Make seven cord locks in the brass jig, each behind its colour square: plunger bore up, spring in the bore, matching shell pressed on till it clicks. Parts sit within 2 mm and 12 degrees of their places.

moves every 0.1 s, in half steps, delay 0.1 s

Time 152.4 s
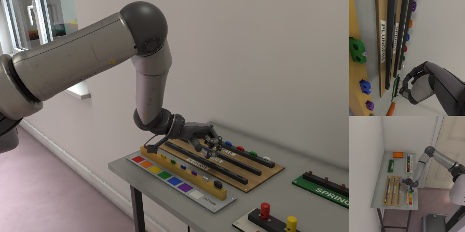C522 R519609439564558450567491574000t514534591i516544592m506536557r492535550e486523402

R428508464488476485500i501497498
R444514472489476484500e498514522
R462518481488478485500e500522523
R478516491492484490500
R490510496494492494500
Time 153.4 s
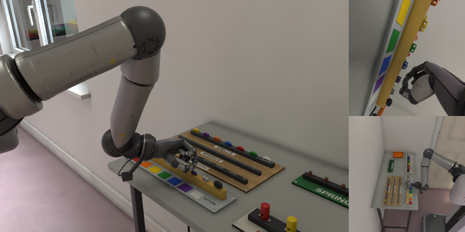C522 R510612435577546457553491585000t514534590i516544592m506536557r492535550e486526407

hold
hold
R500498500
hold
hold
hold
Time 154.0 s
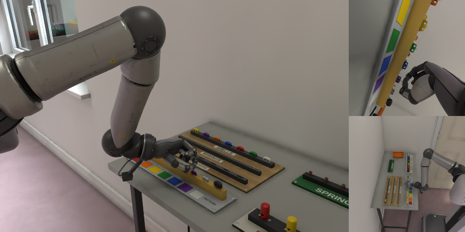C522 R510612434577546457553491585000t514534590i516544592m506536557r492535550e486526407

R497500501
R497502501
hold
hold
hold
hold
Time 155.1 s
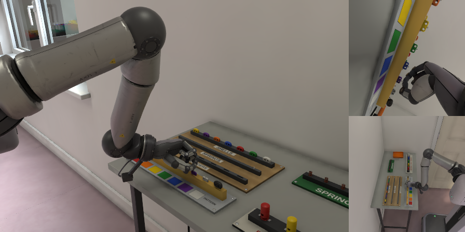C522 R510613434577546457553491585000t514534590i516544592m506536557r492535550e486526407

R499498502
hold
hold
hold
R497500501
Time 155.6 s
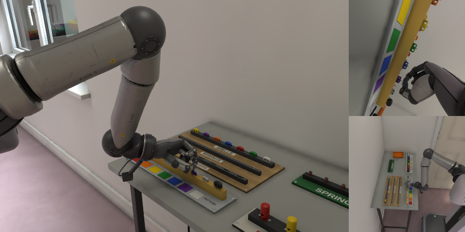C522 R510613434577546457553491585000t514534590i516544592m506536557r492535550e486526407

R497502501t501501499i500499499m500500502r500499502
Rt501500500i499500500m500500503r500499503
Rt500496500i499504500m500500504r500499504
Rm500500503
Rr500500502
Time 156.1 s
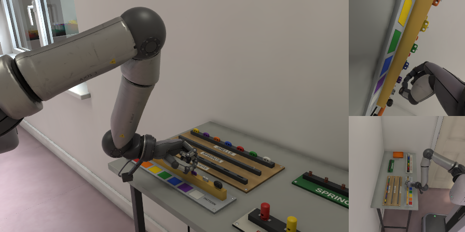C522 R510613434577546457553491585000t514531590i515547592m506536561r492534554e486526408

Rt500499500m499500502
Ri500501500
R498492499
R502486501502502501500
R518480504504508505500
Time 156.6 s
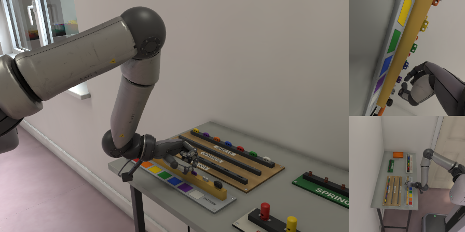C522 R510612434577547457553491584000t514531590i516548592m505536562r492534555e486525407

R537478509508516510500
R557482514510522514500
R572486517512524515500
R586490521512524515500e509500470
R595492521512524515500e510508476
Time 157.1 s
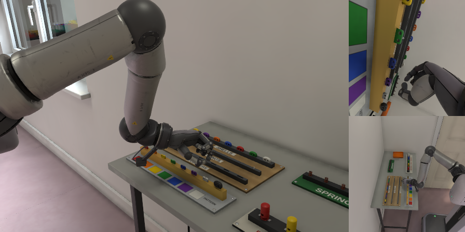C522 R524609437564558449567491573000t514531590i516548592m505536563r492534555e486522401

R599496522e510514485
R599500522504508505500e507520500
R592506522e506526509
R582512520e506530513
R562526515e507538516
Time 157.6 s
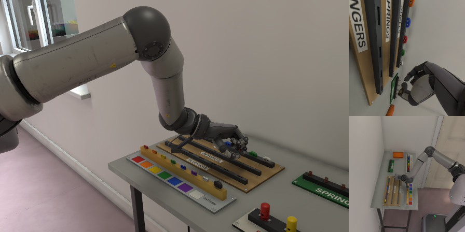C522 R543610442559561447572492569000t514531590i516548592m505536563r492534555e488527401

R541536509e508542514
R520530505e504530512
R508516503
hold
R497500501500500500500
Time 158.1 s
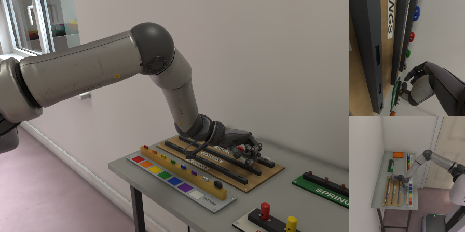C522 R549616443559561447571491569000t514531590i516548592m505536563r492534555e489532403

R497498501
hold
R497498501
R497506501
R497514501
R497516501
R497514501
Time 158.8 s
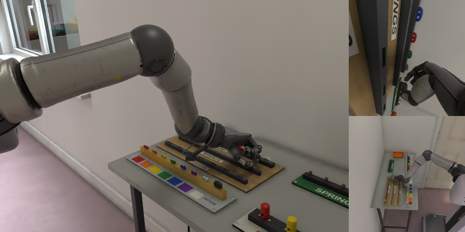C522 R549618443559561447572492569000t514531590i516548592m505536563r492534555e489534404

R497508501
R497506501
hold
hold
hold
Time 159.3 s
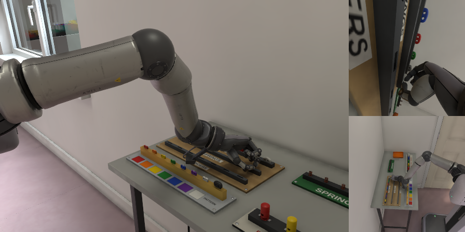C522 R549619443559561447571491569000t514531590i516548592m505536563r492534555e489535405

Rt500505500i500495500
hold
Rt501500500
Rt500501498i500500499
Rt501503497i501499498m500500498r500500498
Rt500503498i500499499m500500497
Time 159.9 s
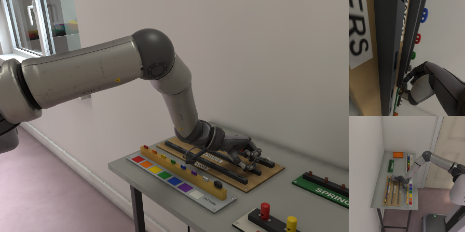C522 R549619443559561447572492569000t514531590i516545591m505536562r492534555e489535405

Rt500504498i500498499r500500497
Rt501504499m500500497
Rr500500498
Rm500500497r500500498
Rr500501498
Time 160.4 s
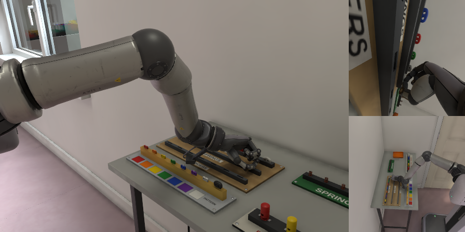C522 R549619443559561447571491569000t515533590i516544591m505536558r492534551e489535405

R498496499m500501498
R498492499
R498486499
R497478501
R497472501
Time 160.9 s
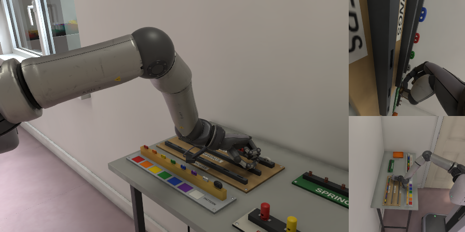C522 R549618443559561447571492569000t515533590i516544591m505537556r492535550e489534404

R490464496
R476460490
R458460481
R441468473e497462467
R430478468
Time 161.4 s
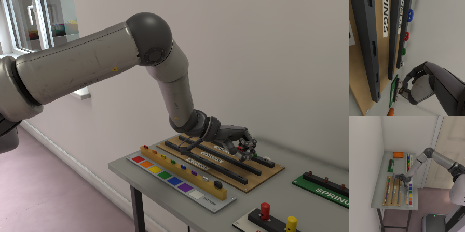C522 R543610440559561447571491570000t515533590i516544591m505537556r492535550e488526400

R422488463
R416494462497496498500
R412498459494488491500
R414502460491480488500e497490493
R420506462490476486500
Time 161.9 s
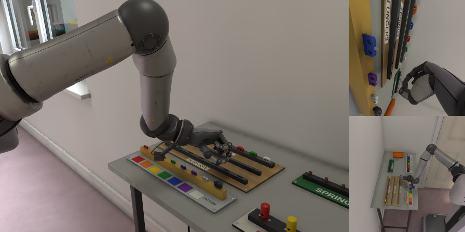C522 R524609431566556450565491575000t515533590i516544591m505537556r492535550e487521396

R434510470488476485500
R452516479489476484500
R470518488490480486500
R484516495
hold
